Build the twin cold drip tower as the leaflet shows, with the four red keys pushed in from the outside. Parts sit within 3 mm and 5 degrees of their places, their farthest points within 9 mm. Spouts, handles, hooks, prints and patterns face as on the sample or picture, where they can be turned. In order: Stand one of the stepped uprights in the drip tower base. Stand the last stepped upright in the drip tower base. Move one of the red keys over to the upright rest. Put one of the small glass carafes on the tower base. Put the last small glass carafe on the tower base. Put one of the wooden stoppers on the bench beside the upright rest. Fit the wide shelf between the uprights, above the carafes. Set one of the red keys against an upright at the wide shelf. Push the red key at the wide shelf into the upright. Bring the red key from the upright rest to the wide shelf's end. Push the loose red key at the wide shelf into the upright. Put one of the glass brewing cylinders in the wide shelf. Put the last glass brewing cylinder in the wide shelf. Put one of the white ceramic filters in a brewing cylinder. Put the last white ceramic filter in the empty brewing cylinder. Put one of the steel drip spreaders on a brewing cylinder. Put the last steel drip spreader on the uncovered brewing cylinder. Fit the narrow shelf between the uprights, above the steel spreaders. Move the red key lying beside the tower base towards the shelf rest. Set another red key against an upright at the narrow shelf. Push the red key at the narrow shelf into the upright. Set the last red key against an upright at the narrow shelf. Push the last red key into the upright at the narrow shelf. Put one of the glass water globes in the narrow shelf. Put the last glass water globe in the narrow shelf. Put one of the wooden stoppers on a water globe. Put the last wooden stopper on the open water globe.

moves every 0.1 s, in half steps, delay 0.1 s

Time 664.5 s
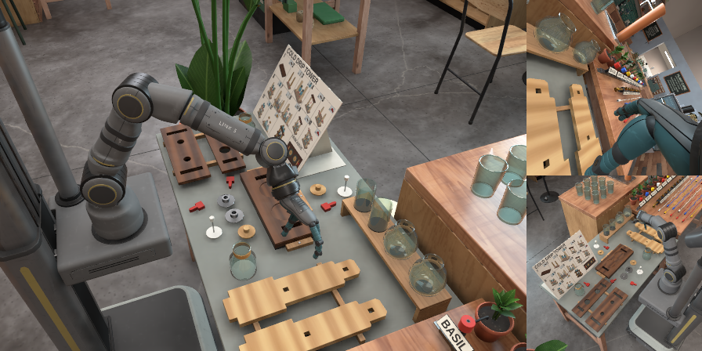C543 R518707405486596475568491427080t513490603i518589604m503590605e434634450

R517584392510542508500
R516588395510540508500
R512594400507540508500
R508596409504538507500
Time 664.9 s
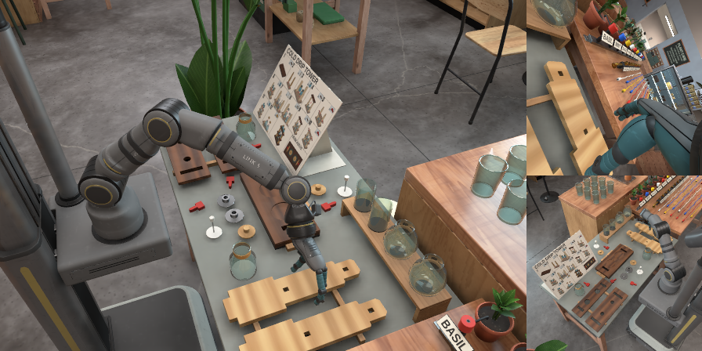C543 R520720389477596484551498414080t513490603i518589604m503590605e446644445

R505594430501530506500
R503588454499518503500
R501568478498508501500
R499548491
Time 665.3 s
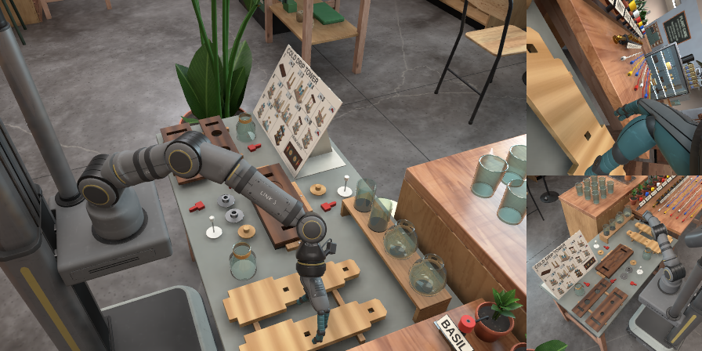C543 R521736378471595490536501407080t513490603i518589604m503590605e456660437

R502524499
R500510500
hold
hold
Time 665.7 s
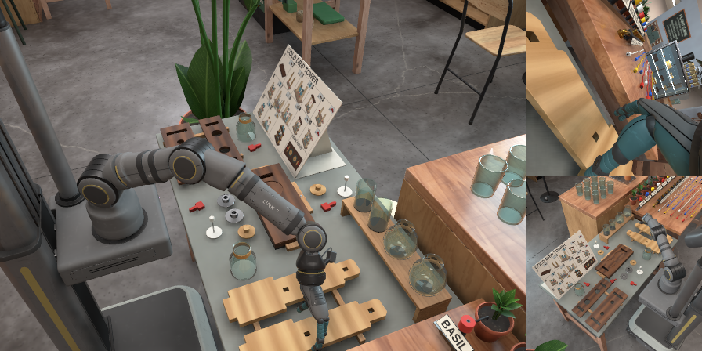C543 R521741377471595489535500406080t513490603i518589604m503590605e458664437

hold
R501508502
R501520502
R499534503
R498540501
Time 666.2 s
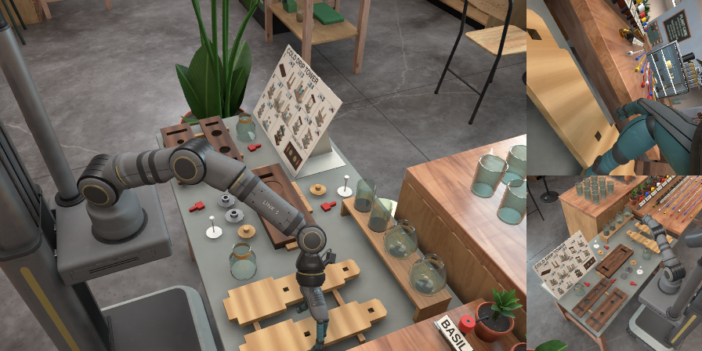C543 R521743377471595489535500406080t513490603i518589604m503590605e458665437

R498538501
R500530500
R500518500
hold
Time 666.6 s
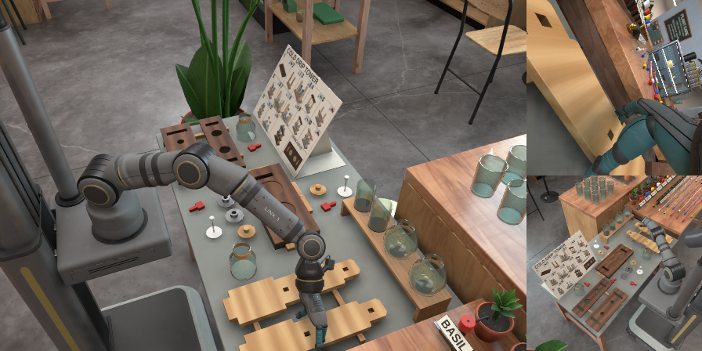C543 R521749377471595489535500406080t513490603i518589604m503590605e459669437

R500502500
Rt500502501i500498501m500497500
Rt500508501i500492501m500492500
Rt500511501i500489501m500488500
Rt500507500i500499500m500489500
